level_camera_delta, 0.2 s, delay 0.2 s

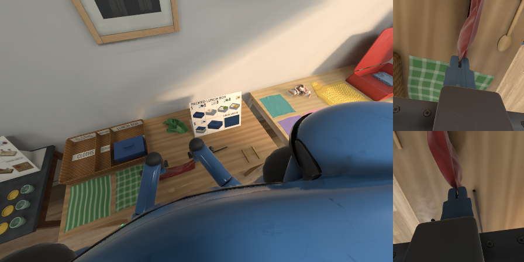R -6 813 292, -3 100 6, -34 -7 94, 2. L -205 814 219, -2 100 6, 34 7 -94, 2. Base. Camera 1726, 0 85 52, 100 0 0

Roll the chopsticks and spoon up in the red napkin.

R489533530495500498499 L489534530495501498498 B500500500
